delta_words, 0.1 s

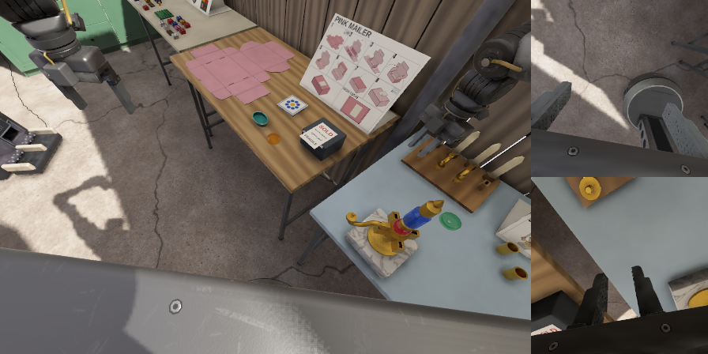R 459 493 423, -18 98 -7, 36 0 -93, 31. L -367 320 403, 0 100 0, 99 0 -12, 110. Base. Camera 635, 0 84 54, 100 0 0

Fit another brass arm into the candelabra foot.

R right 17 away 13 cw 29 tipleft 2 L right 0 B500500500
